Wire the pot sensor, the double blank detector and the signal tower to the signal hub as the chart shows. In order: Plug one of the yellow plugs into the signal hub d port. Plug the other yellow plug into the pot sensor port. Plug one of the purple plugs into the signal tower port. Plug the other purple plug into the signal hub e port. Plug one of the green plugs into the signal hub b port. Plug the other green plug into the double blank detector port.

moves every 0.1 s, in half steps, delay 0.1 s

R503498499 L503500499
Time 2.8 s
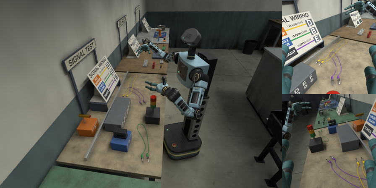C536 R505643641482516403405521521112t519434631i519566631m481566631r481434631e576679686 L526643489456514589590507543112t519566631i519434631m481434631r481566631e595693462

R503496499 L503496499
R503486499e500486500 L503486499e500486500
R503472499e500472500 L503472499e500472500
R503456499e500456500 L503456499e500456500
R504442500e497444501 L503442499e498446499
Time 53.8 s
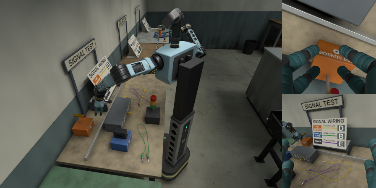C536 R569603651408516464468521592112t519434631i519566631m481566631r481434631e644638614 L418696474475597499525505403025t519521631i519480631m481480630r481520631e475594435

L617496623524448498500m500497501
L617496623525448496500
L617496623525446496500
L614496624526446494500r500501500
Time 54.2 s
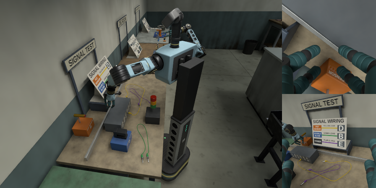C536 R569603651408516464468521592112t519434631i519566631m481566631r481434631e644638614 L436695494475597504551516415025t519521631i519480631m481479631r481520631e473596436

L607496624525446493500
L595496629526448491500
L575496636526448491500
L555496643528448491500
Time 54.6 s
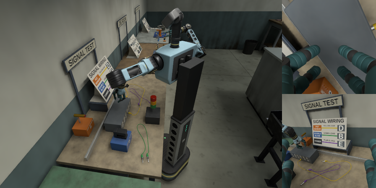C536 R569603651408516464468521592112t519434631i519566631m481566631r481434631e644638614 L453695514476597509573524436025t519521631i519479631m481479631r481521631e465606441

L534498652527448488500e443594605
L520502656527448485500e451588619
L510516657521448482500e461586630
L506532653516448479500e474580635
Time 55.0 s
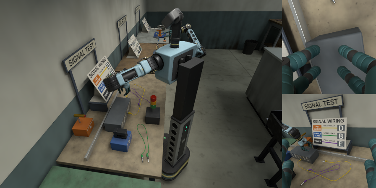C536 R569603651408516464468521592112t519434631i519566631m481566631r481434631e644638614 L460695538478596516589526464025t519521631i519479631m481479631r481521631e456622457

L503554649510448474500
L503572642505448471500
L501584632501450470500
L500590617497454473500
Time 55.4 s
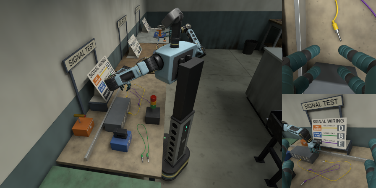C536 R569603652408516464468521592112t519434631i519566631m481566631r481434631e644638614 L460702562486598517599515492025t519521631i519479631m481479631r481521631e453635479

L501586592496462479500
L501578567497472485500
L499562538499482490500
L497544517
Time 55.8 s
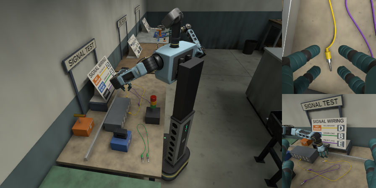C536 R569603652408516464468521592112t519434631i519566631m481566631r481434631e644638614 L461716579496599512599502514025t519521631i519479631m481479631r481521631e458644498

L496526503
hold
L497506496502500501500
L500502496
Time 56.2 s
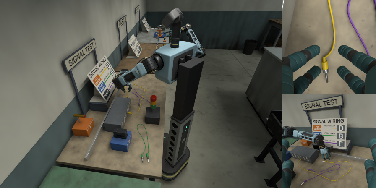C536 R569603651408516464468521592112t519434631i519566631m481566631r481434631e644638614 L461721582498599511598500518025t519521631i519479631m481479631r481521631e460646501

hold
hold
L496510491500494500500
L491524483500488500500
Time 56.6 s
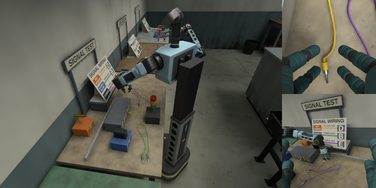C536 R569603652408516464468521592112t519434631i519566631m481566631r481434631e644638614 L461722582498599512598500518025t519521631i519479631m481479631r481521631e460647501

L489540475500482500500
L488550473502480501500e506512490
L491552474502484501500
L497548480
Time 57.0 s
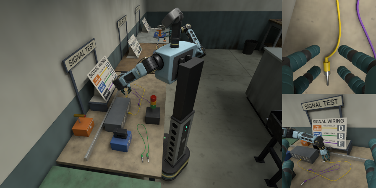C536 R569603652408516464468521592112t519434631i519566631m481566631r481434631e644638614 L459727579497599511597500526025t519521631i519479631m481479631r481521631e461648500

L501538487
L500526491
L501514494
L500506496
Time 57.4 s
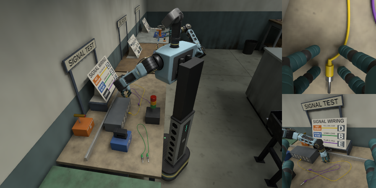C536 R569603652408516464468521592112t519434631i519566631m481566631r481434631e644638614 L459734577496599512595500530025t519521631i519479631m481479631r481521631e462650499

hold
hold
hold
hold
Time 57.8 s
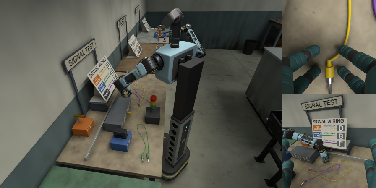C536 R569603652408516464468521592112t519434631i519566631m481566631r481434631e644638614 L459734577496599512595500530025t519521631i519479631m481479631r481521631e462650499

hold
Lr500500501
Lt500496500i500504500m500504500r500496500
hold
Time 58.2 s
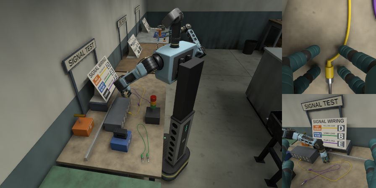C536 R569603652408516464468521592112t519434631i519566631m481566631r481434631e644638614 L459734577496599512595500530025t519521631i519479631m481479631r481521631e462650499

Lt500496500i500504500m500504500r500495500
Lt500496500i500504500m500504500
Lt500496500i500504500m500504500r500495500
Lt500496500i500504500m500504500r500500501
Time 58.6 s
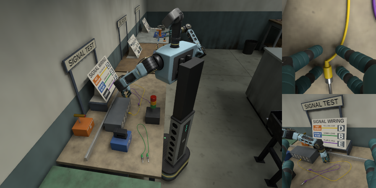C536 R569603652408516464468521592112t519434631i519566631m481566631r481434631e644638614 L459734577496599512595500530016t519516631i519484631m481483631r481518631e462650499

Lt500496500i500504500m500504500r500501500
Lt500496500i500504500m500504500r500501500
Lt500496500i500504500m500504500
Lt500496500i500504500m500504500
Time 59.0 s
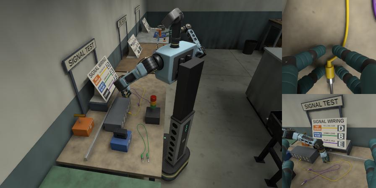C536 R569603652408516464468521592112t519434631i519566631m481566631r481434631e644638614 L459734577496599512595500530006t519511631i519488631m481487631r481518631e462650499

Lt500496500i500504500m500505500
Lt500496500i500504500
L501502498500500500500t500497500i500504500m500499500
Lt500498499i500504498m500505498r500494499
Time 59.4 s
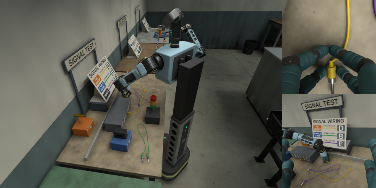C536 R569603652408516464468521592112t519434631i519566631m481566631r481434631e644638614 L459734577496599512595500530000t519507631i519492631m481490631r481519631e462650499

Lt500493496i500511494m500512494r500487495
Lt500489494i500518490m500519491r500480492
L499502497t500488493i500518489m500519490r500479491
Lt500489494i500518490r500480492
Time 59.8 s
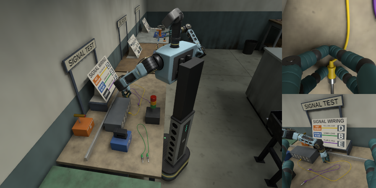C536 R569603652408516464468521592112t519434631i519566631m481566631r481434631e644638614 L459734577496599511595500530000t519505630i519494630m481492630r481517630e462650500

hold
hold
hold
hold
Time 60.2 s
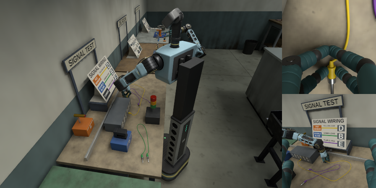C536 R569603652408516464468521592112t519434631i519566631m481566631r481434631e644638614 L459734577497599512595500530000t519505630i519494630m481492630r481516630e462650499

hold
hold
hold
hold
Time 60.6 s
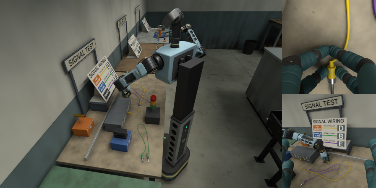C536 R569603652408516464468521592112t519434631i519566631m481566631r481434631e644638614 L459734577497599512595500530000t519505630i519494630m481492630r481516630e462650499

hold
hold
hold
hold
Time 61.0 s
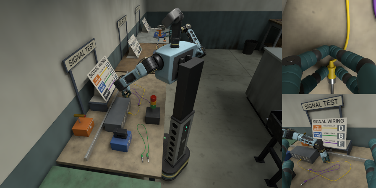C536 R569603652408516464468521592112t519434631i519566631m481566631r481434631e644638614 L459734577497599512595500530000t519505630i519494630m481492630r481516630e462650499

hold
hold
hold
hold
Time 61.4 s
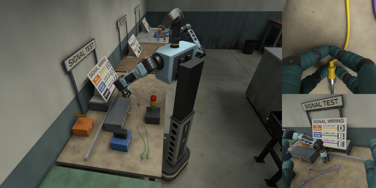C536 R569603652408516464468521592112t519434631i519566631m481566631r481434631e644638614 L459734577497599512595500530000t519505630i519494630m481492630r481516630e462650499

hold
hold
hold
hold
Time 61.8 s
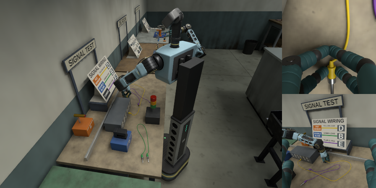C536 R569603652408516464468521592112t519434631i519566631m481566631r481434631e644638614 L459734577497599512595500530000t519505630i519494630m481492630r481516630e462650499

hold
hold
hold
hold
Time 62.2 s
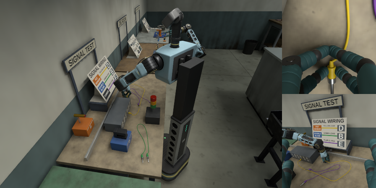C536 R569603652408516464468521592112t519434631i519566631m481566631r481434631e644638614 L459734577497599512595500530000t519505630i519494630m481492630r481516630e462650499

hold
hold
hold
hold
